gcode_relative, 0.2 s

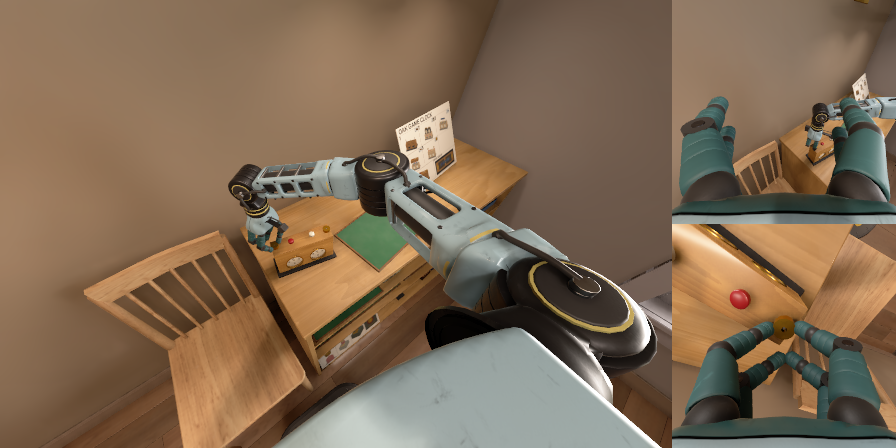R 570 -100 130, 0 0 -100, -42 91 0, 18, tips 18 -17 131, 19 17 131, -19 8 128, -19 -5 127. L 436 198 561, 79 -60 -14, -61 -79 -1, 112, tips 19 66 131, 19 -66 131, -19 -66 131, -19 66 131. Base. Head -33 48. Camera 119 -42 673, 55 -37 -75, -55 -83 0

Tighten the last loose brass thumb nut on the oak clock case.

T1 G91 G1 X0.5 Y-8.0 Z0.0 A-0.1 B0.1 C-24.6 S3.0
